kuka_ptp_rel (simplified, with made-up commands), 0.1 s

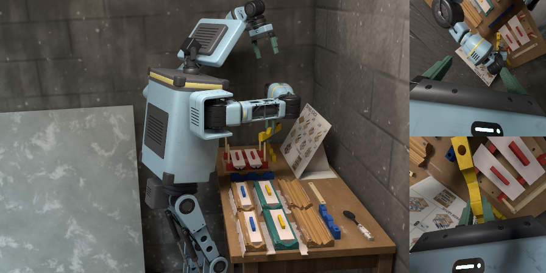R joints 99 12 -88 84 93 -97 45, 444 -21 186, -13 -7 -99, -47 88 -1, 20. L joints 142 -1 -74 61 118 -103 83, 383 -82 589, 14 -25 -96, -13 96 -26, 110. Torso joints 502. Base. Camera -777 -1731 877, 42 85 -32, 89 -46 -5

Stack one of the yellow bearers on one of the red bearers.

R: PTP_REL {A1 -0.03, A2 -1.02, A3 0.42, A4 -0.09, A5 0.34, A6 0.10, A7 5.02}
R: GRIP(0.0)
